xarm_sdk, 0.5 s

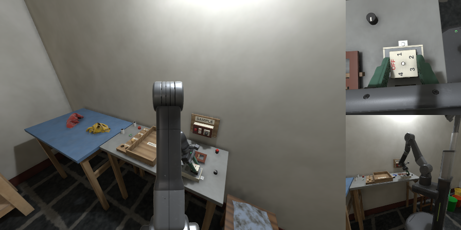R 430 -166 81, -24 -47 -85, -88 47 -1, 44. Base. Camera -77 -4 720, 88 -4 -47, -4 -100 0
arm.set_servo_cartesian([429.9, -166.0, 81.2, -179.6, -31.9, -118.0])
arm.set_gripper_position(339)
base.move(0.0, 0.0, 0.0)

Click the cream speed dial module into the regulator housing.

arm.set_servo_cartesian([431.1, -166.2, 78.2, -179.7, -31.9, -118.5])
arm.set_gripper_position(248)
base.move(0.1, 0.1, 0.0)
